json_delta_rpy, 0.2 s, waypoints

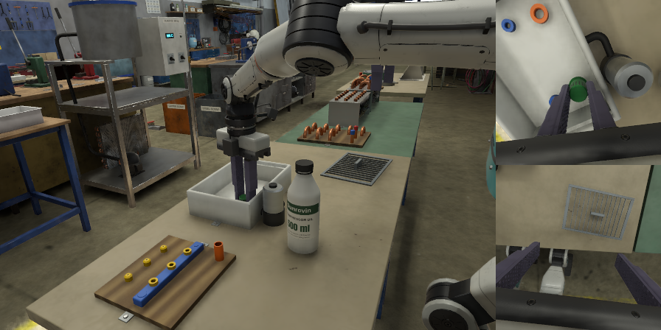R 381 -221 275, 0 0 -100, 0 -100 0, 128. L 593 129 41, 0 0 -100, -97 23 0, 28. Base. Camera 190 714 409, 52 -77 -37, -84 -54 -5

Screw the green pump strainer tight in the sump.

{"right": {"position": {"x": -0.3, "y": 0.0, "z": -0.2}}, "left": {"position": {"x": -0.1, "y": 1.0, "z": 0.0}, "rotation": {"roll": 0.0, "pitch": 0.0, "yaw": -28.0}, "grip": 0.20}, "base": {"forward": -0.2, "left": 0.0, "turn_left": 0.0}}
